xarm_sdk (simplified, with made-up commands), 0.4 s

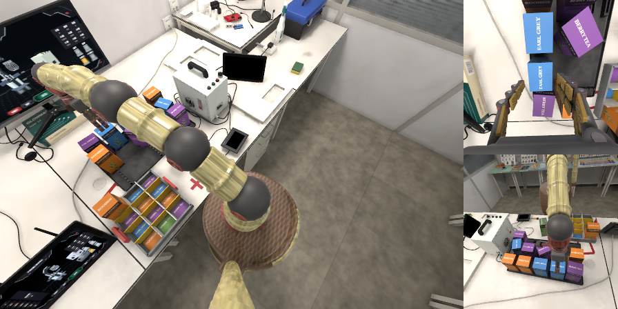R 854 17 212, 0 1 -100, -99 10 0, 74. Base. Camera 15 139 955, 23 -38 -89, -85 -53 1
arm.set_servo_cartesian([854.1, 17.4, 211.6, -179.9, 0.4, -95.7])
arm.set_gripper_position(476)
base.move(0.0, 0.0, 0.0)

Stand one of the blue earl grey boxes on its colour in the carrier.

arm.set_servo_cartesian([855.1, 17.4, 189.9, -179.9, 0.3, -95.8])
base.move(0.0, -0.1, 0.0)
